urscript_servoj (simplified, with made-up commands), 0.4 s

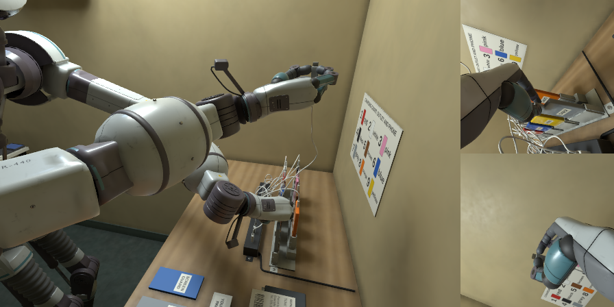R joints 95 54 -83 105 157 44 24, 866 -193 631, 66 68 30, 72 -69 0, 2, tips 24 42 133, 27 74 135, 9 55 80. L joints 82 -4 -92 63 6 -91 57, 833 -154 178, 31 61 -73, -95 15 -28, 0, tips 18 -50 152, 24 -70 155, 9 -56 79. Torso joints 541. Base. Camera 613 -796 718, 9 90 -44, 100 -9 2
right: servoj([1.6645, 0.9442, -1.4559, 1.8353, 2.7432, 0.7750, 0.4105])
right: rq_move(251)
right: set_thumb([0.024, 0.042, 0.133])
right: set_index([0.027, 0.074, 0.135])
right: set_middle([0.009, 0.055, 0.080])
left: servoj([1.4333, -0.0785, -1.5978, 1.0996, 0.1054, -1.5854, 0.9966])
left: rq_move(255)
left: set_thumb([0.018, -0.050, 0.152])
left: set_index([0.024, -0.070, 0.155])
left: set_middle([0.009, -0.056, 0.079])
set_torso([0.541])
set_base([0.000, 0.000, 0.0000])

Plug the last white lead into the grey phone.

right: servoj([1.6678, 0.9435, -1.4548, 1.8336, 2.7450, 0.7736, 0.4090])
right: rq_move(255)
right: set_thumb([0.025, 0.046, 0.131])
right: set_index([0.027, 0.070, 0.133])
left: servoj([1.4278, -0.0817, -1.6001, 1.0874, 0.1002, -1.5840, 1.0051])
left: set_thumb([0.023, -0.066, 0.147])
left: set_index([0.028, -0.049, 0.147])
set_base([0.000, 0.000, 0.0001])
